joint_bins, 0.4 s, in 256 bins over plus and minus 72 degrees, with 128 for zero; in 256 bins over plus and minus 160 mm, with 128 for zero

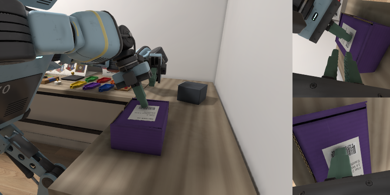R joints 136 4 -95 85 78 -81 -11, 574 58 888, 40 3 -91, 91 7 40, 0. L joints 97 51 -53 92 133 -61 -152, 575 163 938, 8 -95 -31, -2 31 -95, 13. Torso joints 292. Base. Camera 708 -478 1096, -22 92 -32, 97 24 4

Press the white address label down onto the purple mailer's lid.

135 134 132 135 135 123 128 91 128 128 128 128 128 128 128 123 128 128 128 128
